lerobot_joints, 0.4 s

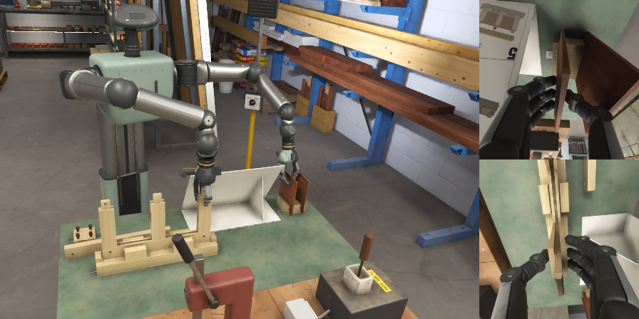R joints 101 -3 -115 73 -68 20 3, 557 49 244, -2 1 -100, -96 29 3, 22, tips 0 -21 144, 23 18 147, 0 18 147, -23 18 147. L joints 93 81 -118 90 -47 3 -7, 504 549 159, 29 -9 -95, 28 96 0, 8, tips 0 14 145, 23 -12 147, 0 -12 146, -23 -12 147. Torso joints 931. Base. Camera 1597 -648 1033, -70 57 -44, 60 79 7
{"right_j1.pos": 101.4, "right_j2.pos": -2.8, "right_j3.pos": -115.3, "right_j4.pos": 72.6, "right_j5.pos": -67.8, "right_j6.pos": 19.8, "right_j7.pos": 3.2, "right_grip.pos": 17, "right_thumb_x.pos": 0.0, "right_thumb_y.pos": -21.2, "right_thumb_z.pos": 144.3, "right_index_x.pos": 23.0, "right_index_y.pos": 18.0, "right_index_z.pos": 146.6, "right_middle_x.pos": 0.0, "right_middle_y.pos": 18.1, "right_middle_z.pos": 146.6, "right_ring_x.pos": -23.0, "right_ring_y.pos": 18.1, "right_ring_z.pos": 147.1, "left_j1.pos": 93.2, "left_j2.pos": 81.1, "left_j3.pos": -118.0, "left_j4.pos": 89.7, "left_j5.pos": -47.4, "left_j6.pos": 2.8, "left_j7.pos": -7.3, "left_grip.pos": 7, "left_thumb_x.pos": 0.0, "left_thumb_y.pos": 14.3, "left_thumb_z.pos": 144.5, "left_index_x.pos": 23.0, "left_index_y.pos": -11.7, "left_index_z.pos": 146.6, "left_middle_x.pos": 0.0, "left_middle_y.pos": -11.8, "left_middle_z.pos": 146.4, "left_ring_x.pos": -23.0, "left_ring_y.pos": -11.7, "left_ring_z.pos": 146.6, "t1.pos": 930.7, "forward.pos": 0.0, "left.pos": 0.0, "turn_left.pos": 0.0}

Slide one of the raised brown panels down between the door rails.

{"right_j1.pos": 104.7, "right_j2.pos": -1.8, "right_j3.pos": -113.2, "right_j4.pos": 74.2, "right_j5.pos": -70.5, "right_j6.pos": 21.8, "right_j7.pos": 3.3, "right_grip.pos": 27, "right_thumb_x.pos": 0.0, "right_thumb_y.pos": -28.6, "right_thumb_z.pos": 144.4, "right_index_x.pos": 23.0, "right_index_y.pos": 26.8, "right_index_z.pos": 146.7, "right_middle_x.pos": 0.0, "right_middle_y.pos": 25.8, "right_middle_z.pos": 146.7, "right_ring_x.pos": -23.0, "right_ring_y.pos": 26.8, "right_ring_z.pos": 147.1, "left_j1.pos": 93.3, "left_j2.pos": 81.3, "left_j3.pos": -118.0, "left_j4.pos": 89.9, "left_j5.pos": -47.5, "left_j6.pos": 2.6, "left_j7.pos": -7.3, "left_grip.pos": 0, "left_thumb_x.pos": 0.0, "left_thumb_y.pos": -8.5, "left_thumb_z.pos": 132.8, "left_index_x.pos": 23.0, "left_index_y.pos": 1.2, "left_index_z.pos": 141.6, "left_middle_x.pos": 0.0, "left_middle_y.pos": 0.2, "left_middle_z.pos": 141.5, "left_ring_x.pos": -23.0, "left_ring_y.pos": 0.3, "left_ring_z.pos": 141.7, "t1.pos": 930.9, "forward.pos": -0.2, "left.pos": 0.0, "turn_left.pos": 0.0}
